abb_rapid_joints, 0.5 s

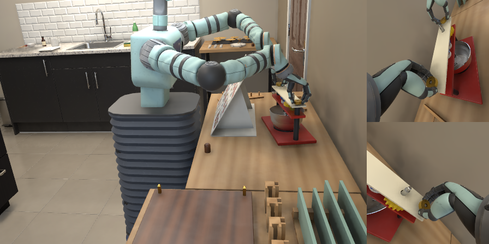R joints 68 60 -55 99 79 -83 76, 585 -217 175, -1 -1 -100, 100 6 -1, 20, tips 13 24 104, 20 55 105, 5 57 105. L joints 100 48 -93 99 85 -52 62, 543 38 175, -1 1 -100, -82 57 1, 20, tips 13 -23 104, 20 -57 106, 5 -55 105. Torso joints 266. Base. Camera 391 -1502 605, -17 91 -36, 98 16 -7
T_ROB_R: MoveAbsJ [68.5,60.2,-55.3,98.9,79.1,-83.3,75.7], vmax, fine, tool0;
T_ROB_R: g_MoveTo 20.1;
T_ROB_R: Set_thumb [12.7,23.6,104.1];
T_ROB_R: Set_index [20.2,55.5,105.2];
T_ROB_R: Set_middle [5.1,57.0,105.3];
T_ROB_L: MoveAbsJ [99.6,48.2,-92.9,98.7,85.2,-52.3,62.2], vmax, fine, tool0;
T_ROB_L: g_MoveTo 19.8;
T_ROB_L: Set_thumb [12.8,-23.5,103.9];
T_ROB_L: Set_index [20.1,-57.3,105.7];
T_ROB_L: Set_middle [5.4,-54.5,105.2];
Set_torso [265.7];
Set_base [0.0,0.0,0.0];

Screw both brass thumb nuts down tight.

T_ROB_R: MoveAbsJ [80.2,49.9,-67.2,91.4,92.7,-122.8,144.9], vmax, fine, tool0;
T_ROB_R: g_MoveTo 5.5;
T_ROB_R: Set_thumb [13.2,30.3,103.3];
T_ROB_R: Set_index [19.3,51.4,104.5];
T_ROB_R: Set_middle [5.2,52.6,104.2];
T_ROB_L: MoveAbsJ [85.0,41.8,-70.9,75.5,134.0,-72.1,-27.6], vmax, fine, tool0;
T_ROB_L: g_MoveTo 4.8;
T_ROB_L: Set_thumb [13.6,-30.3,102.3];
T_ROB_L: Set_index [19.1,-48.4,103.7];
T_ROB_L: Set_middle [5.4,-50.2,103.5];
Set_base [-0.1,0.0,0.0];
